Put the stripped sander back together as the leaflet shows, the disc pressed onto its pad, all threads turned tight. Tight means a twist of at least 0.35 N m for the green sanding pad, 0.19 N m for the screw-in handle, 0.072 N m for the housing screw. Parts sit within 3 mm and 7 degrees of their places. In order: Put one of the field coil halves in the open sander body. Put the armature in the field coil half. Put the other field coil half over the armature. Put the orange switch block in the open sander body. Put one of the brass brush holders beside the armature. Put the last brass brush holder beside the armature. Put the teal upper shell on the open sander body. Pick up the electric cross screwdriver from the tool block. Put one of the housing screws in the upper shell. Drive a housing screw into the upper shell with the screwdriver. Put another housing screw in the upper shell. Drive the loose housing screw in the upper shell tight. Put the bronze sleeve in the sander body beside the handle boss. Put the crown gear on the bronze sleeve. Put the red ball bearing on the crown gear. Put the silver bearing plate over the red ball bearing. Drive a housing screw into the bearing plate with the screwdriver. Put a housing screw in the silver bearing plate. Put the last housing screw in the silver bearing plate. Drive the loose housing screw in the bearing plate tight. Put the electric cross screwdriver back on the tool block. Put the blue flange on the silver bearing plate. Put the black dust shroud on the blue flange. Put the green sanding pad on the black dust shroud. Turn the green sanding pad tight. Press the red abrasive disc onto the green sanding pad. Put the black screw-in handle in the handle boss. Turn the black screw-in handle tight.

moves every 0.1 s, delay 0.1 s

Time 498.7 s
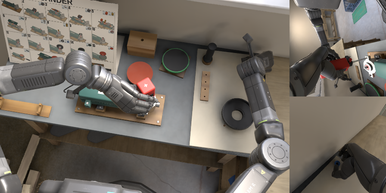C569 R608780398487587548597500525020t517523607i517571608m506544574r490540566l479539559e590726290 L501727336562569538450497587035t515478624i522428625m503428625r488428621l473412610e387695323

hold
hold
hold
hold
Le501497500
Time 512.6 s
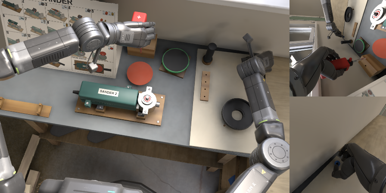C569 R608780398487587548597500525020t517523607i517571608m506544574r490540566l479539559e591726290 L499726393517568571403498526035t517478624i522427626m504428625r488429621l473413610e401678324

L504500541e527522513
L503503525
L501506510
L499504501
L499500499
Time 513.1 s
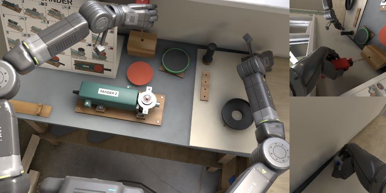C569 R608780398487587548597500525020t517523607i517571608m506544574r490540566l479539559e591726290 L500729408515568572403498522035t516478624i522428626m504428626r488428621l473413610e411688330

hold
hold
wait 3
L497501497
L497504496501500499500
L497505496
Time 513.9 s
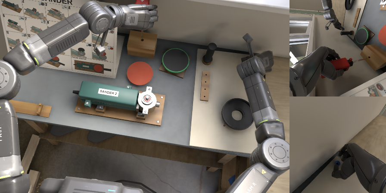C569 R608780398487587548597500525020t517523607i517571608m506544574r490540566l479539559e591726290 L500729408515568572403498522035t516478624i522428626m504428626r488428621l473413610e411688330

L498504498501500499500
L498504499
L499504499
L499504498
L499503498
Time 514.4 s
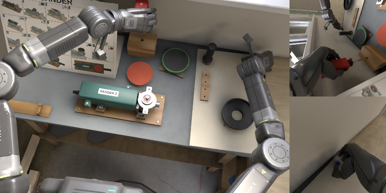C569 R608780398487587548597500525020t517523607i517571608m506544574r490540566l479539559e591726290 L500733407516567573403498522035t516478624i522428626m504428626r488428621l473413610e410690330

L498503498
L499502498t502459483
L499501498
hold
hold
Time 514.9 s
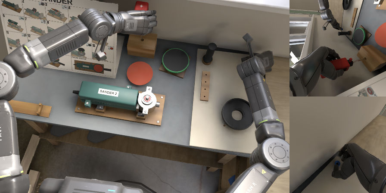C569 R608780398487587548597500525020t517523607i517571608m506544574r490540566l479539559e591726290 L500735407516567573403498522035t516478624i522428626m504428626r489428621l473413610e410691330

hold
L499506499
L499516499
L499523499e503511503
L498523498
L498518498
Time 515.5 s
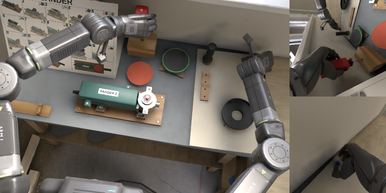C569 R608780398487587548597500525020t517523607i517571608m506544574r490540566l479539559e591726290 L500741407516567573403498522035t516478624i522428626m504428626r489428621l473413610e410694331

L498512498
L499504499
hold
hold
hold
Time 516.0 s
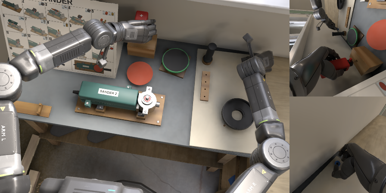C569 R608780398487587548597500525020t517523607i517571608m506544574r490540566l479539559e591726290 L500748407516567573403499522035t516478624i522428626m504428626r489428621l473413610e410697332

R498506499 L499499498t500478494i499513497m500507497r500503499l500499500
R498513499 Lt501500500i500501500m500501500r500501500l500499500
R498515499 Lt500501500i500499500m500499500r500499500
R499510499 Lt499501500i500498500m500498500r500498500l500499500
R499505499 Lt499500500i500498500m500497500r500497500l500498499
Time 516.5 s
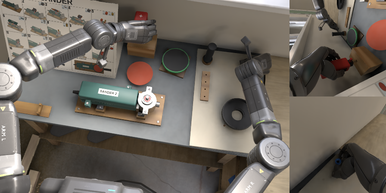C569 R608786398487587548597500525020t517523607i517571608m506544574r490540566l479539559e590728290 L500748407516567573403498522040t517481624i522426626m504427626r488428621l473413610e410697332

L498497497t499501500i500497500m500497500r500497500l500497499
Ri500501500 L497492492t499508500i500493500m500493500r500491500l499491497
L495486485t499511500i499488500m500489500r499487500l499488495
L494480478t499509500i499492500m500491500r499490500
Rt500499500 L492478475l500495498e489467489
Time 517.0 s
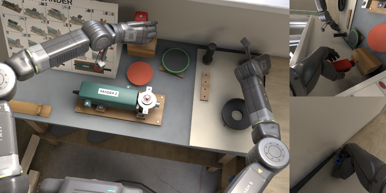C569 R608786398487587548597500525020t517523606i517571608m506544574r490540566l479539559e589729291 L499743402516567573403499522061t515491624i522415626m504416626r488415621l472401605e407690329

R499499499 L484480474498497500500l501500500
L476484475497494500500l500502501
L467490478495492500500l500503501e480470481
L463493480494491500500l500503501e474481482
L461496481494490499500l500502501e471489483
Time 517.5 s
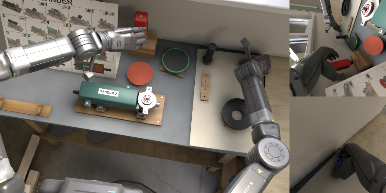C569 R608786398487587548597500525021t517522606i517571607m506544574r490540566l479539559e589729291 L487736391510570571401500514063t515492624i521414626m504414626r488414621l473404606e401673322

L461496481494490499500l499501501e468495483
L462497481494490499500l499501500e464506485
L462496482494490500500l500503501e461513485
Rt499500500i499501500 L461496482494489500500l500503501e461518484
L461496481494489499500l500503501e462519482
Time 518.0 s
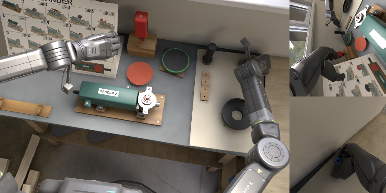C569 R608786398487587548597500525021t517522606i517572607m506544574r490540566l479539559e589729291 L467735381498577564400501496063t515492624i521414626m504414626r488414621l472408608e382673313

L461496482495490499500l500504501e465518480
L461495482495490500500e468518479
Ri500499500 L461496482494490500500
L462496482494490500500
Rt500499501 L464496483494491500500
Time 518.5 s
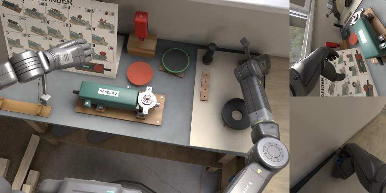C569 R608786398487587548597500525021t516522606i517572607m506544574r490540566l479539559e589729291 L444733370487583554403501475063t515492624i521414626m504414626r488414621l472412609e361683298

L467496484495491500500
L475497488496493500500
L484498492497496500500
L493499496499498500500
hold
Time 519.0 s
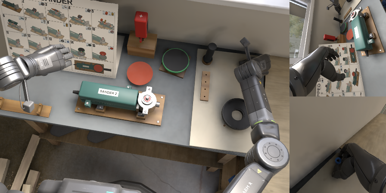C569 R608786398487587548597500525021t517522607i517571607m506544574r490540566l479539559e589729291 L432732365483587547406500465063t515492624i521414626m504414626r488414621l472412609e354688291

hold
L500498499
hold
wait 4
Rt500501500 L501499500
hold
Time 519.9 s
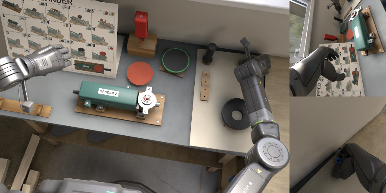C569 R608786398487587548597500525021t517522607i517571607m506544574r490540566l479539559e589729291 L432732365482586547406500465063t515492624i521414626m504414626r488414621l472412609e354688290

L501499499
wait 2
Rt500503500i500498501
Rt501505500i501495500
hold
Ri500495500
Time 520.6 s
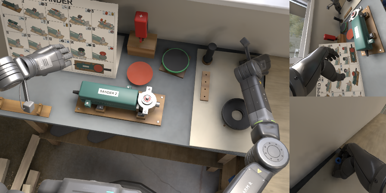C569 R608786398487587548597500525016t517526607i517568608m506544574r490540566l479539559e589729291 L432732365482586547406500465063t515492624i521414626m504414626r488414621l472412609e354688291

Rt500502500i500495500
Ri501495500
Rt500502500i501495500
Rt500503500i501495500
Rt500500499i500499499
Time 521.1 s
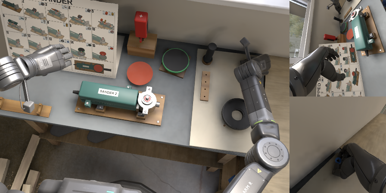C569 R608786398487587548597500525010t518528607i518562608m506544574r490540566l479539559e589729291 L432732365482586547406500465063t515492624i521414626m504414626r488414621l472412609e354688291

Rt500503498i500497498m500500499r500500499l500500499
Rt500506497i501494496m500500497r500500497l500500497
Rt500505498i500496498l501500497
Rt500501499i501497498m500500497r500500497
Rm500500497r500500497l501501498
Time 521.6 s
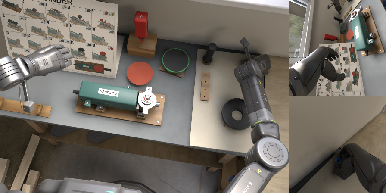C569 R608787398487587548597500525008t518530606i518562608m506544571r490540563l479539557e589729291 L432732365482586547406500465063t515492624i521414626m504414626r488414621l472412609e354688291

Rm500500497l500500498
Ri500497499m500500497r500500497l500500498
hold
Rm500500497r499501498l500501499
hold
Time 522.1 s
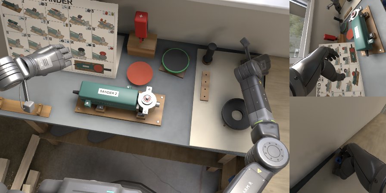C569 R608787398487587548597500525009t518530606i518562608m506544566r490541559l479540554e589729291 L432732365482586547406500465063t515492624i521414626m504414626r488414621l472412609e354688291

hold
hold
R500499499
R501499499
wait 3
R498494498
R495489497500498500500
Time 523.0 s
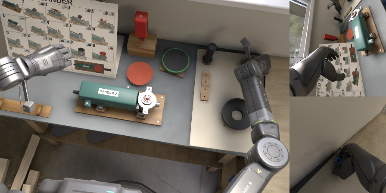C569 R608787398487587548597500525009t518530606i518562608m506544565r490541559l479540553e589729291 L432732365482586547406500465063t515492624i521414626m504414626r488414621l472412609e354688291

R484486492501493500500 L500499499
R472487485501488500500e520491482
R463488480500485500500i501496498r500501499l500501499
R458486479500482500500t499502499i501495498m500501499
R455486478500481500500t499503499r500501498l500501498
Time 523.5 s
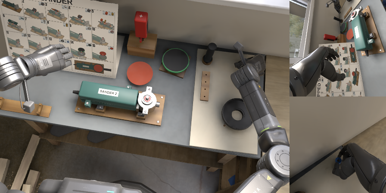C569 R597781393481586546592500539009t518530606i518562608m506544565r490541559l478541553e596726284 L432732365482586547406500465063t515492624i521414626m504414626r488414621l472412609e354688291

R455486478500481500500i501494497m500501498r500501498
R455486478499481501500t500504498i501493497
R454486478499480501500t500505497i501492496e509491488
R454486479500481500500e507490491
R455486479500481500500
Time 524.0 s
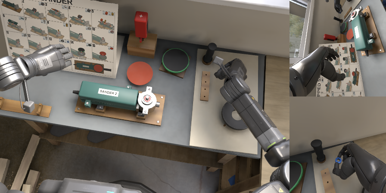C569 R570773380465587536571500570009t518530606i518562608m506545563r490543556l478542551e604721274 L432732365482586547406500465063t515492624i521414626m504414626r488414621l472412609e354688291

R455486478500481501500
R455485478500481501500
R456486479500481500500t499504498i501493496r500501499
R454485479500481500500t499503498i501493497
R454485479500481500500t499500499i501496498e499493504
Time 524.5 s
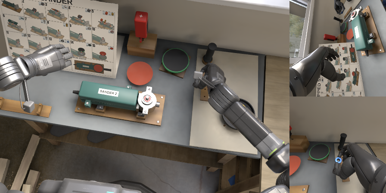C569 R549767370456587524547499588009t518530606i518562608m506545563r490543556l478542551e605720272 L432732365482586547406500465063t515492624i521414626m504414626r488414621l472412609e354688291

R455486479499481500500m500500501r500500501e497490508
R455486478499481500500r500499501
R455486478500481501500l501500501
R454485479500481501500m500499501r500499501
R455486479500482500500
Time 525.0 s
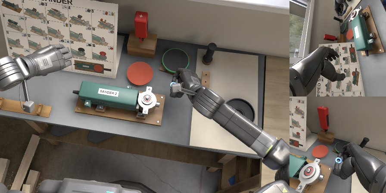C569 R525760358451587507514500599009t517529606i518562607m506545564r490542557l478542551e603716276 L432732365482587547406500465063t515492624i521414626m504414626r488414621l472412609e354688291

R458487480500483500500e490493516
R463489482500485500500m500500501e490493515
R476497489500490501500
R489506494500495501500
R498507498
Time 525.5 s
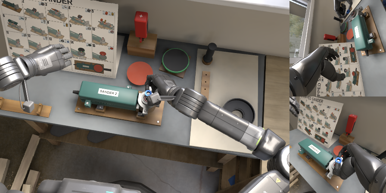C569 R505755349451587493486500599009t517529606i518562607m506544565r490542557l479542552e598714284 L432732365483586547406500465063t515492624i521414626m504414626r488414621l472412609e354688291

hold
R501500499
hold
hold
hold
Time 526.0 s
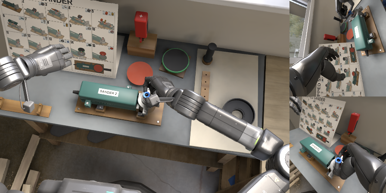C569 R504757348450587493485500599009t517529606i518562607m506544565r490542557l479542552e598715284 L432732365482587547406500465063t515492624i521414626m504414626r488414621l472412609e354688291

hold
R502499498
R503500497
R503502497
R501503498
R500503499
R500503499
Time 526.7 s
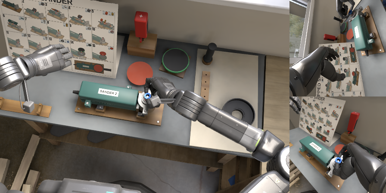C569 R505758348450587493485500599009t517529606i518562607m506544565r490542557l479542552e599716283 L432732365482586547406500465063t515492624i521414626m504414626r488414621l472412609e354688291

R501504499
R501505499
R501506499
R500505499
R500503499
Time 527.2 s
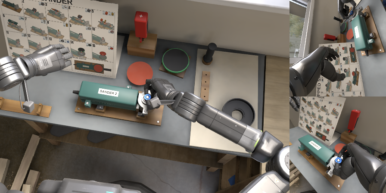C569 R505761348450587493485500599009t517529606i518562607m506544565r490542557l479542552e598717283 L432732365482587547406500465063t515492624i521414626m504414626r488414621l472412609e354688291

R500501499
hold
hold
Rt500501500i500498499
Rt500501500i500499500
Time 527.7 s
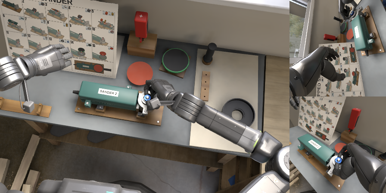C569 R505763348450587493485500599009t517529606i518562607m506544565r490542557l479542552e598718283 L432732365482586547406500465063t515492624i521414626m504414626r488414621l472412609e354688291

Rt500499500i500501500
Rt500498500i500501500
Rt500497500i500502499
Rt500497500i500502499
Rt499496500i499505500m500500501r500500501l500499501
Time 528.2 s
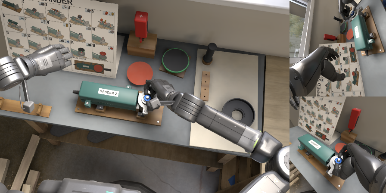C569 R505763348450587493485500599012t517527606i518564607m506544565r490542557l479542552e598718283 L432732365482586547406500465063t515492624i521414626m504414626r488414621l472412609e354688291

Rt499498500m500499505r500500502l500498504
Rt500499500m500500506r500497504l500499503
Ri500502500m500500506r500499506l500499503
Rm500500504
Rl500500502
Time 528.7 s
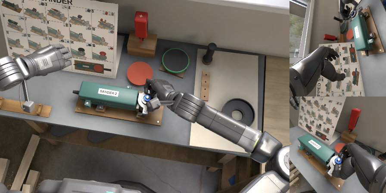C569 R505762348450587493485500599017t517524606i517569607m506544572r490540563l478540556e598718283 L432732365482586547406500465063t515492624i521414626m504414626r488414621l472412609e354688291

Rm500500502r500500502
Rm500500501l500500502
R502498499
R506492499500500499500r500500501
R513486500500500498500l501500501
R528491502501500495500
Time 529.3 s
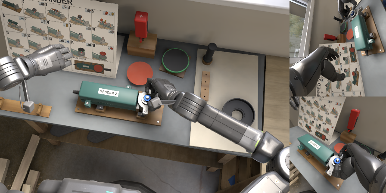C569 R506761348451587493485500599017t517524606i517570607m506544574r490540566l478540558e599717283 L432732365482587547406500465063t515492624i521414626m504414626r488414621l472412609e354688291

R544501503501500492500e514490480
R552507503501500490500e515491477
R554507503501500490500e514492477
R553508503501500490500
R553507504502500490500
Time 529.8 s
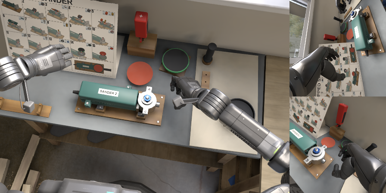C569 R531762350465593494485500599017t517524606i517570607m506544574r490540566l479540559e605713273 L432732365482587547406500465063t515492624i521414626m504414626r488414621l472412609e354688291

R553508504502500490500
R554508504502500490500
R554508504501500489500
R554508504501500489500
R553508504502500490500e504498488
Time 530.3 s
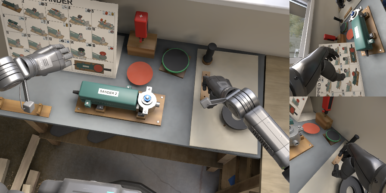C569 R562768353485599497485500599017t517524606i517570607m506544574r490540566l479540559e611712261 L432732365482586547406500465063t515492624i521414626m504414626r488414621l472412609e354688291

R552508503502500490500e504496488
R550508503502500490500
R543509503501500491500
R527511502
R510512501
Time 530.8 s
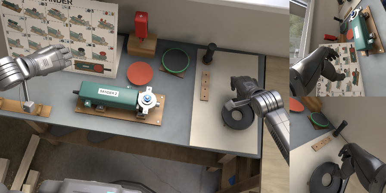C569 R585772355499600500485500599017t517524606i517570607m506544574r490540566l479540559e612712257 L433732365482586547406500465063t515492624i521414626m504414626r488414621l472412609e354688291

R501508500500500499500
hold
R499499499
hold
hold
hold
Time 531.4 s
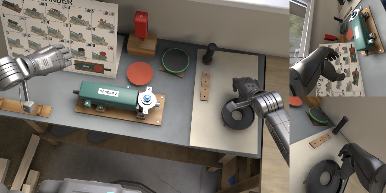C569 R587775355500600500485500599017t517524606i517570607m506544574r490540566l479540559e612713258 L432732365482586547406500465063t515492624i521414626m504414626r488414621l472412609e354688291

hold
Rt500505500i500495500
hold
Rt500503500i500498500
Rt500501499i500499499r500500499
Rt500499500i500499500r499500500
Rt500498500
Rt501502499i501496499m500500498r500500499l500500499
Rt500501500i500499500m500500501r501500500l500499500
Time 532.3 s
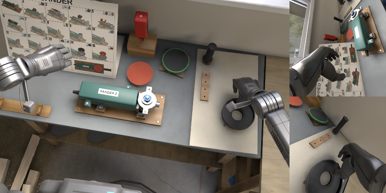C569 R587775355500600500485500599012t517528606i517565608m506544574r490540566l479540559e612713257 L432732365482586547406500465063t515492624i521414626m504414626r488414621l472412609e354688291

R500504499t500504499i500497499m500500499r500500499l500500499
R499512499t500500501i500501501m500500501r500500501l500500501
R499517499i500501501
R500516499
R500511499
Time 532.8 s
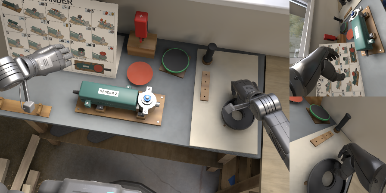C569 R586781355500600500485500599009t517530606i518564608m506543574r490540566l478539559e612714258 L432732365482586547406500465063t515492624i521414626m504414626r488414621l472412609e354688291

hold
hold
hold
Rt500505500i500495500
hold
R500499500i501495500
